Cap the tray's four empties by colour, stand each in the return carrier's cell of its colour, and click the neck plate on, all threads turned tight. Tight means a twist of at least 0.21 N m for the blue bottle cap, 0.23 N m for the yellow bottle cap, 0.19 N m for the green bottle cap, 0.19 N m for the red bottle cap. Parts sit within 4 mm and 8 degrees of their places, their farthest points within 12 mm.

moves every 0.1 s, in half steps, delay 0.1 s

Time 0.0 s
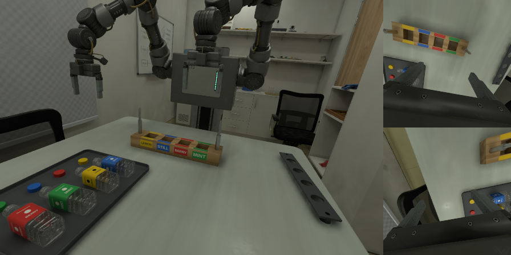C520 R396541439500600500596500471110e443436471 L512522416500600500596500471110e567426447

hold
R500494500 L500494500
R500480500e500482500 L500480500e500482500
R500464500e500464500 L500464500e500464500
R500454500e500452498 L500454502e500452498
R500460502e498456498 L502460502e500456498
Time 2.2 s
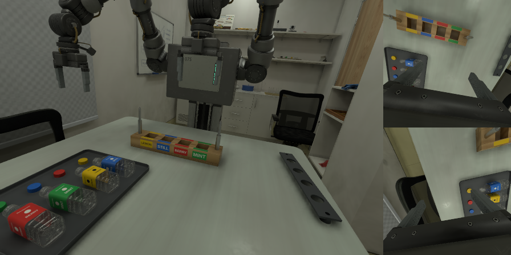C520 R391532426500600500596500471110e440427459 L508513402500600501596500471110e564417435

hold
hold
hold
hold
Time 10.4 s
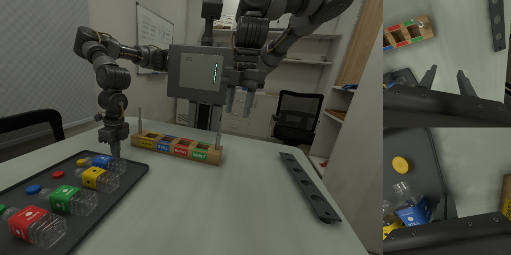C520 R437590401500600500524500597003e402490441 L538532381500600500570500429050e594446403

R500496496500472500500
R498498494500466500500
R496498494500462500500e506484498
R496498494500462500500
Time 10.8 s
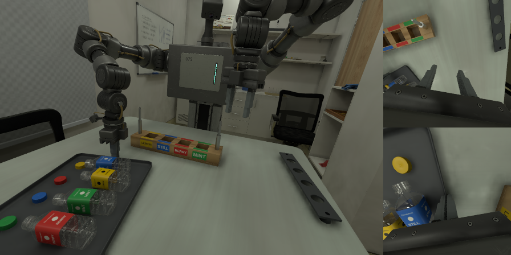C520 R437590401500600501504499600003e403489440 L538532381500600500570500429050e594446403

R498498496500462500500
R498498496500462500500
R496498494500460500500
R496498494500462500500
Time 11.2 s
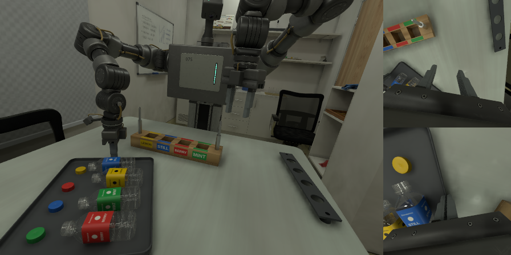C520 R436590400500600500478499597003e404487440 L538532381500600500570500429050e594446403

R496498494500462500500
R496498496500462500500
R496498494500462500500
R496498494500462500500
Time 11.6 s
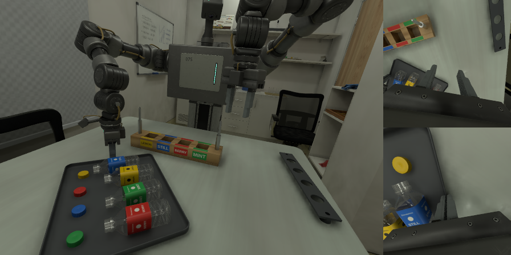C520 R436590398499600500453499588003e405486439 L538532381500600500570500429050e594446403

R498498494500462500500e496502502
R498498496500460500500
R498498496500462500500
R496498496500462500500
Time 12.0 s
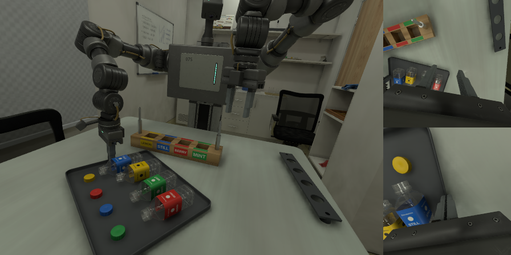C520 R435590397499600500431500572003e406486439 L538532381500600501570500429050e594446403

R496498494500462500500
R496498494500462500500e496502502
R496498494500462500500
R496498496500464500500e498506500
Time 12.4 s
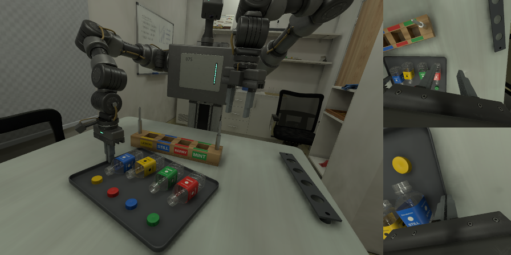C520 R434590396499600500415500552003e406485439 L538532381500600500570500429050e594446403

R498498496500468500500
R498498498500474500500
R500498498500480500500
R500498498500486500500
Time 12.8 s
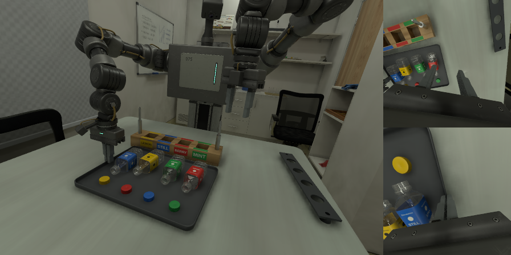C520 R434590395500600500406500533003e406486439 L538532381500600501570500429050e594446403

R500498498500492500500e498508500
R498498500500496500500
hold
hold
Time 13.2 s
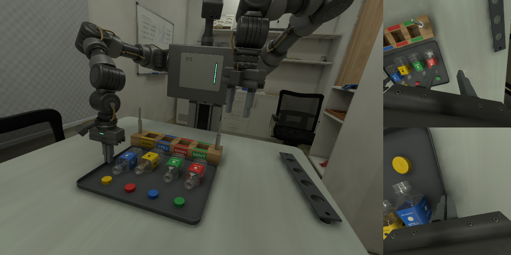C520 R433590395500600500404500528003e406487439 L538532381500600501570500429050e594446403

hold
hold
hold
R502496500
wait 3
R500498502500498500525 L490506498500498500500
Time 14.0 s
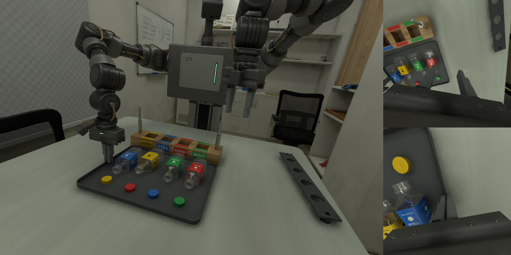C520 R433589395499600500404500528003e406486439 L538532381500600501570500429050e594446403

R500496502 L480514492500494500500
R500486500 L460530484500490500500
R500474500 L442544474498486500500
R500452500 L420560467498482500500
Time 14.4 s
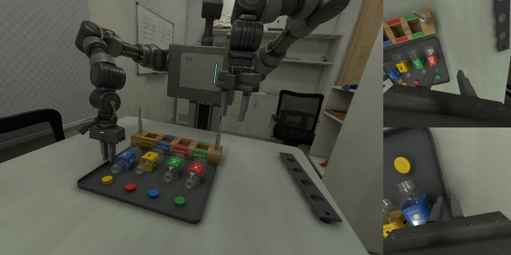C520 R434588395499600500404500528025e406486439 L533536379500600501573500432050e590448401

R504434498500500500534 L406570461500478500500
R528432490500498498500 L398576457500476500500
R552448482502494498500 L398576457498476500500
R570476474502492500500 L400576457498476502500e384564493
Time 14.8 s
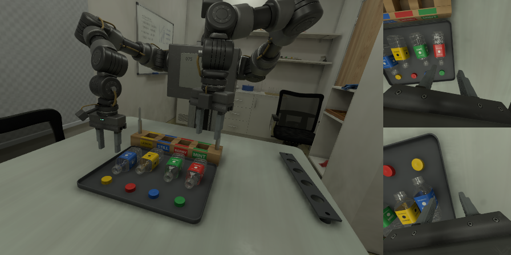C520 R437576394500600500404500527062e406478440 L515549371501600501582500443050e571458395

R572494470500492500500 L400578455498476502500e382574501
R556506480500494500500 L402580455498480502500e380590507
R536506486500496500500 L402582459498482500500e380604517
R518502494500498500500 L414576465498486500500e386596529
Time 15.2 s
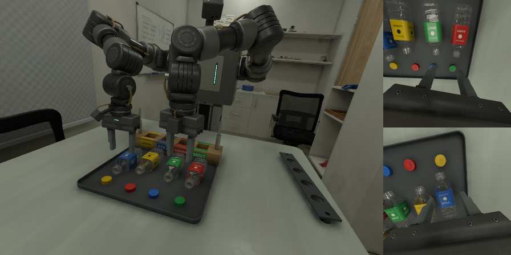C520 R449575389500600500402500522062e416478435 L496565363500600501590500456050e548473395

R510502498 L430568472498488500500e392588541
L452548478498492500500e416568539
L468528486
L482514490498498502500
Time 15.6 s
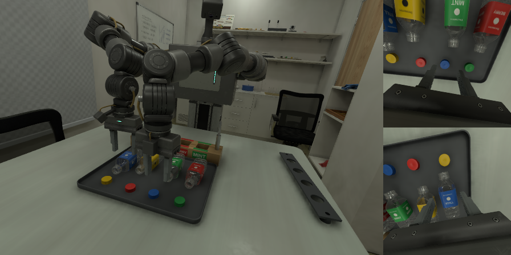C520 R451575389500600500402500521062e419478434 L484577358501600500593499463050e527490402

R500498500
L496502498
hold
hold
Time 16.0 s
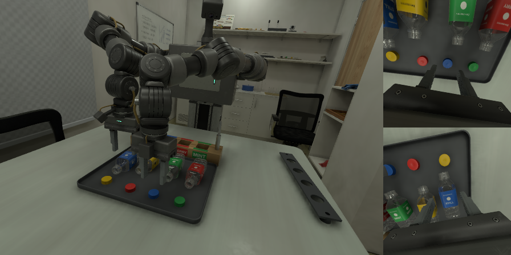C520 R451575388500600500402500521062e419478434 L482578357500600500593500463050e523494404

hold
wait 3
R500502500
hold
hold
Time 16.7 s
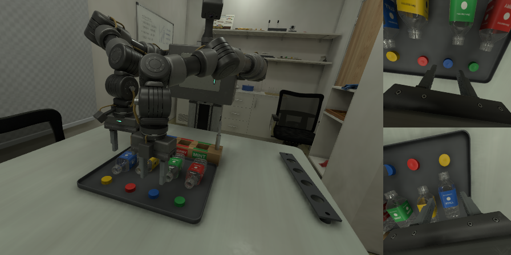C520 R451575388500600500402500522062e419478434 L482578357500600500593500463050e523494404

hold
R500508502 L502510500
R500516502 L502524500
R498534502 L502544500
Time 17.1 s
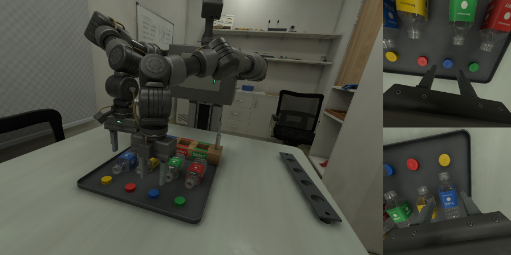C520 R451576389500600500402500521062e419479434 L482579357500600500593500463050e523494404

R496544500 L502556502
R496554502 L502552502
R496552502 L502538502
R498542504
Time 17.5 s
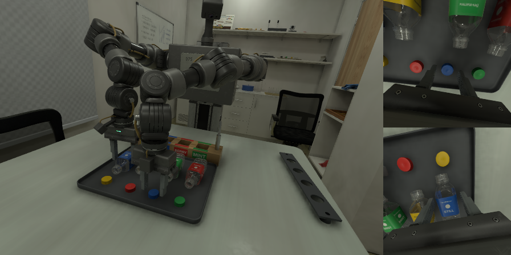C520 R450585389500600500402500522062e418484433 L482589357500600500593500463050e523501405

R498526502500500500481 L500506500500500500460
R500512500 L500500500500500500460
R500504500 L500500500500500500460
hold
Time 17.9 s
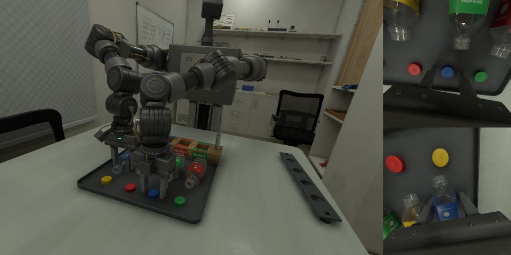C520 R450590389500600500402500522049e419489432 L482590357500600500593500463041e522503405

L500500500500500500466
hold
R500498500 L500498502
R500486500 L500488500
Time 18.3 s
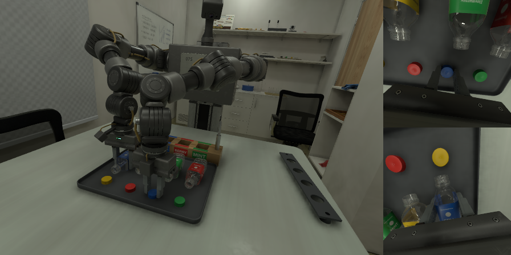C520 R450590389500600500402500522045e418489432 L482590357500600500593500463029e522503405

R500470500e500472504 L502472500
R500442500 L502444500
R502418500498500500500 L502416502
R510406498488492498500 L500390504
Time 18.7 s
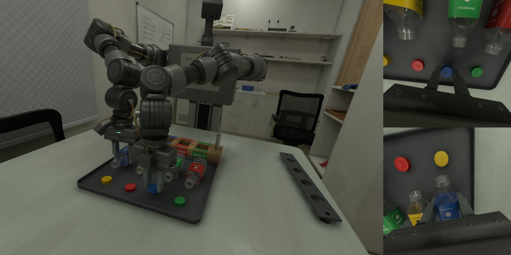C520 R450583389500600500402500521045e418484433 L482583357500600500593500463029e523499404

R518408496474482498500 L500376508502500502500
R532418492458470496500 L502372518502502504500e538396492
R542426490442460494500 L502372528504502508500
R552428488434454492500 L504374542504504514500
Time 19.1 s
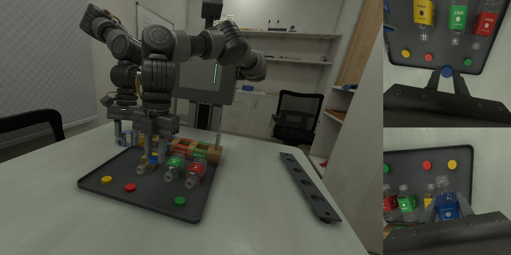C520 R454566388504598480400505507045e413472438 L482560359498600500593502463029e527483403

R556428490432454492500 L504380554506504518500
R558424488430452492500e436502546 L506384564506506520500
R558424490430452492500e432526544 L506388568508508522500
R558424494430452490500e424550546 L504390572508508524500
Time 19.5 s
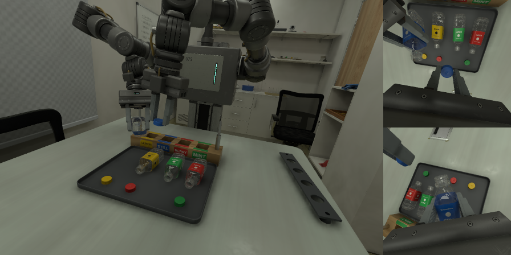C520 R465551386521579442404505472045e401468447 L483536370486599503591514460029e544464400

R554426496434454490500 L502394572508506524500
R548432498440458492500 L502408564508506520500
R540440498448464494500 L504424552508506516500e552468506
R534452498456470494500 L502446536506504512500
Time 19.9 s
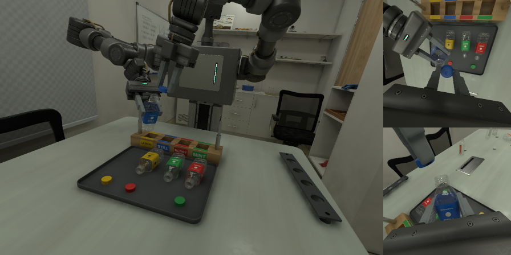C520 R475537385545548425416492446045e387480455 L484517383472596508586528457029e560455399

R528462498464476496500 L502466524
R518476500476484496500 L500484512502500504500
R512484500484490498500 L500492506
R506492500492494498500
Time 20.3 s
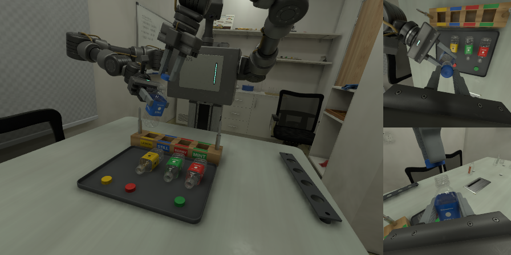C520 R480530385556531423424482437045e381492459 L484510387468594510584533456029e565451400

hold
hold
R502500500
hold
hold
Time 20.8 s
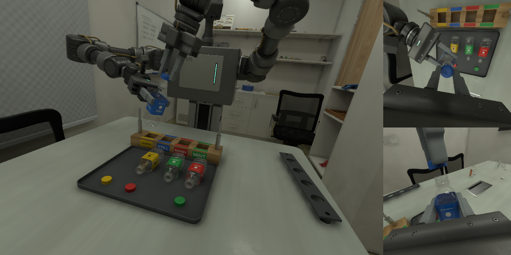C520 R480530385558528424426480436045e381494460 L484510387467594510584534457029e566451400

R500500500
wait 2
L500502500
L500506498
L500510498
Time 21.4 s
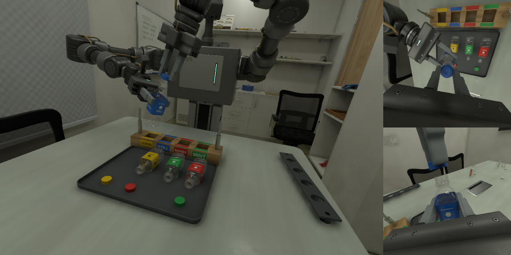C520 R480530385558529424426481436045e381494460 L484510387467594510584534457029e566451400

L500512498
L498512500
L496512502
L496510502
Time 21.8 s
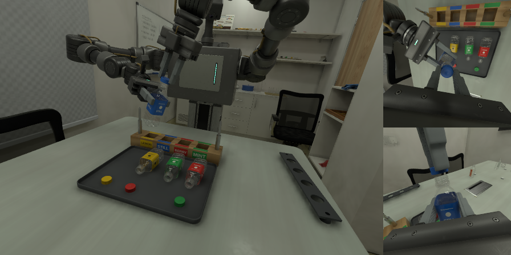C520 R480530385558529424426481436045e381494460 L484513387467594510584534457029e566453399

L496510502
L496512502
L496512502
L496510502
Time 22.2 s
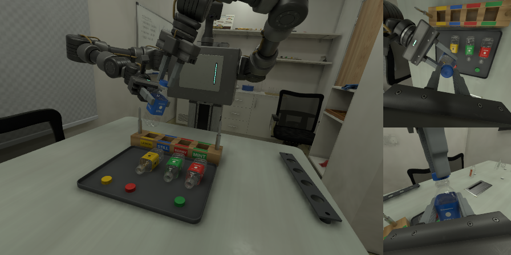C520 R480530385558529424425480436045e381494460 L483515387468594510584534456029e565454398

R500500500 L500500500
hold
hold
hold
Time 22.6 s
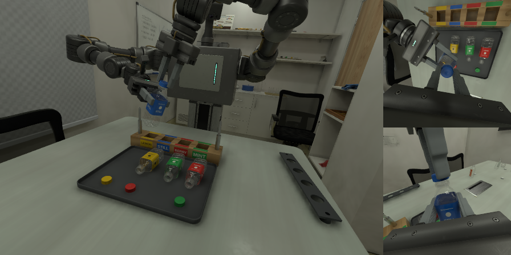C520 R480530385558529424425481436045e381494460 L483515387467594510584534457029e565455398

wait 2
L500500500494522502500
R500498502500498500500 L500500500484546504500
R502500502502494500500 L500500500474574508500
R502498502502492500500 L500500500466594510500
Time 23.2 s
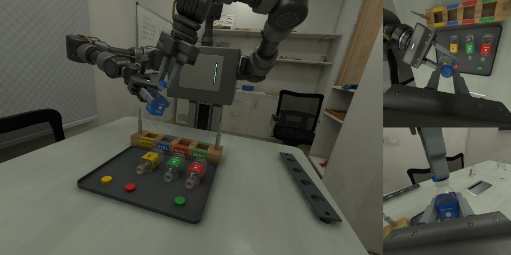C520 R480530385558529424426481436045e381494460 L483515387468594511576533444029e565454398

R502500502504490500500 L500500500464606512500e502474514
R502500502504488498500 L500500500462610512500
R502500502504486498500 L500500500462610512500
R502500502506484498500 L500500500462610510500
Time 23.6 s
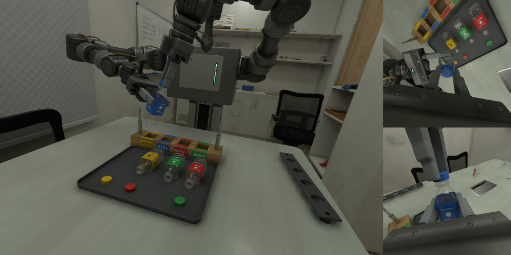C520 R481530385563530428430483431045e380493461 L483515387467594510521518404029e566450400

R502500502506482500500 L500500500462610512500e498472518
R502500502506482498500 L500500500462610512500
R502500504506480498500 L500500500462608512500
R502500502508480498500 L500500500462610512500
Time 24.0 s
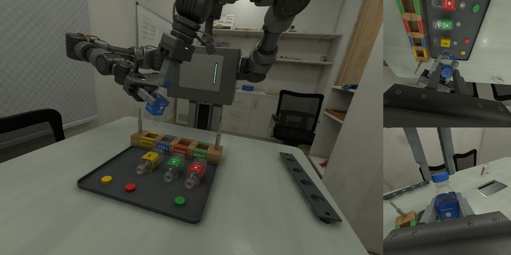C520 R481530386571532437438486423045e379492462 L483516387467594510450492414029e566445403

R502500502508480498500 L500500500462608512500
R502500502508480498500 L500500500462610512500e496474522
R502500502508480498500 L500500500462610512500
R502498504508480498500 L500500502462610512500
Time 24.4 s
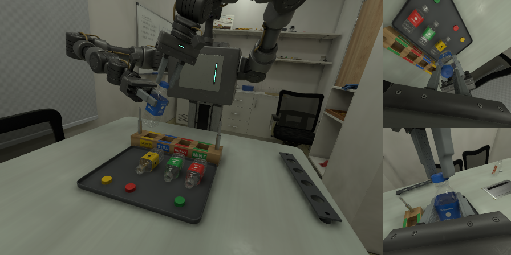C520 R481530386579533449449491414045e380492462 L482516387467594510408471473029e565441407

R502500504506482498500 L500500502462608512500
R502500502506482498500 L500500500462610512500
R502500502506482498500 L500500500462610512500
R500500502506484498500 L500500500462608512500
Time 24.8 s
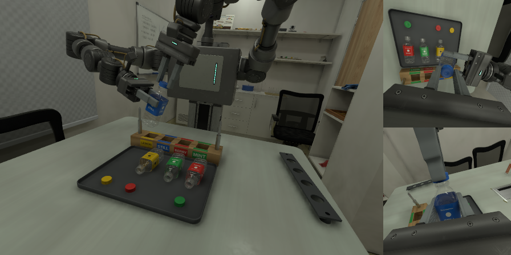C520 R482530387586534462461495408045e381491460 L482516387467594510420467549029e564437410

R500500502506486498500 L500500502462608512500e500496502
R500498502506488498500 L500500502464610512500
R500500502504490498500 L502502500464610512500e502504496
R502500500504492498500 L502502500464610512500e502504496
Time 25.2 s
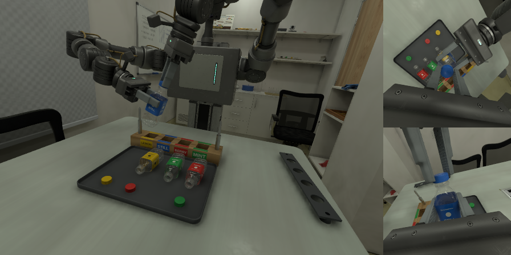C520 R482530387589535472471499404045e382491458 L482516387467594510478482596029e563435412

R500500502502494498500 L502502502462610512500
R500498500502496498500 L500500500464608512500e500500500
L500500502468594510500
L500500500474580508500e500506496
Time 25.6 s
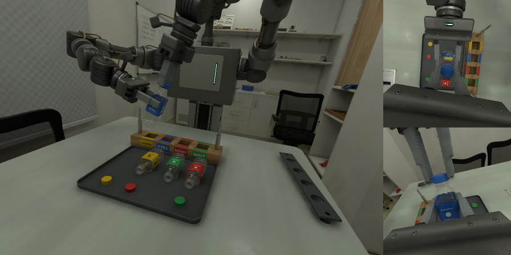C520 R482530387591535477475502403045e383491457 L482516387467594510549508587029e563435412

L500500500478562506500
L500500500484550506500
L502500502486540504500e500500498
R500498502500498500500 L500500502490534504500
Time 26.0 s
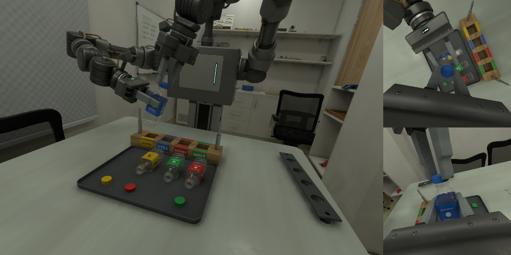C520 R482530387591534477475502403045e383491457 L482516387467594510581522555029e563435413

L500500502490532504500
R500500500 L500502500490530502500
L500500500492524502500
L500500502496516502500
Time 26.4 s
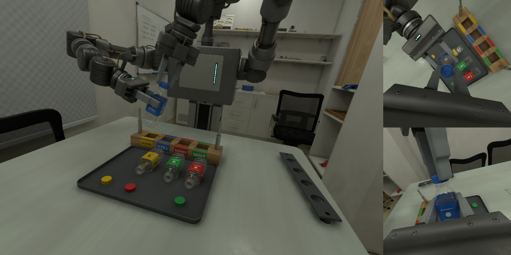C520 R482530387591534477475502403045e383491457 L482516387467594510590528535029e563435412

L502500502496512502500
L502500500496512500500
L502500500496514500500
L500500500496514500500
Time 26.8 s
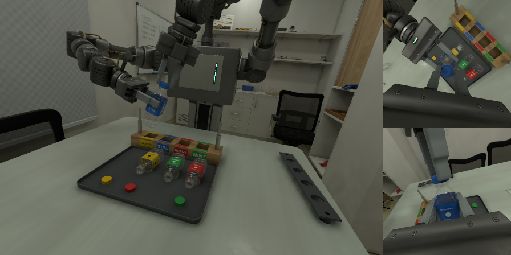C520 R482530387591534477475502403045e383491457 L482516387467594510592530526029e563434413

L500500502496512500500
L500500502496512500500
L500500502496512502500
L500500500496512502500
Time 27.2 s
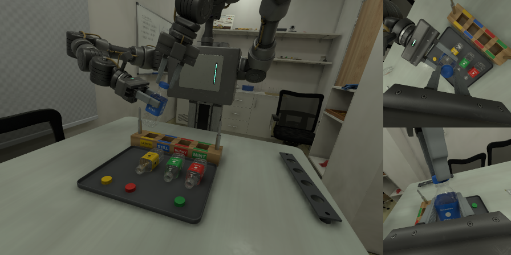C520 R482530387591534477475502403045e383491457 L482516387467594510593530519029e562434413

L500500500498512500500
L500500500498512500500
R500500502500496500500 L500500502496514500500
R500500500500498500500 L500500500500500500500
